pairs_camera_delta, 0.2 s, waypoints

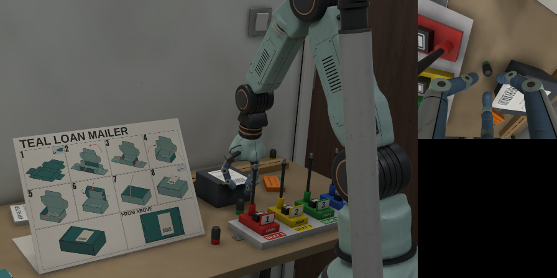R 91 123 1679, -9 90 43, -42 -43 80, 34, tips 0 -25 146, 22 13 146, -22 13 147. Base. Camera 702, 5 -95 -30

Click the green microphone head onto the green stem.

position x=-1 y=+12 z=+3 rotation rx=+0.3 ry=+0.3 rz=+0.4 grip=-1 thumb thumb_x=+0 thumb_y=+0 thumb_z=+0 index index_x=+0 index_y=+0 index_z=+0 middle middle_x=-1 middle_y=+0 middle_z=+0
